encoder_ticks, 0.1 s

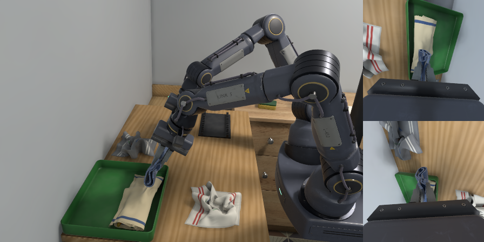R joints -18 37 9 87 -35 41 -48, 576 -12 153, 42 20 -89, -90 0 -43, 12. L joints -2 27 10 93 -42 43 -58, 576 185 152, 43 0 -90, 90 0 43, 10. Torso joints 485. Base. Camera 418 987 706, 10 -88 -46, -99 -13 2
1840,2469,2151,3042,1650,2511,1498,12,2026,2359,2166,3111,1575,2542,1392,10,485,0,0,2048

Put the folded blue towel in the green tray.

1810,2530,2143,2963,1634,2515,1514,9,2075,2383,2172,3054,1590,2531,1318,7,485,0,0,2048
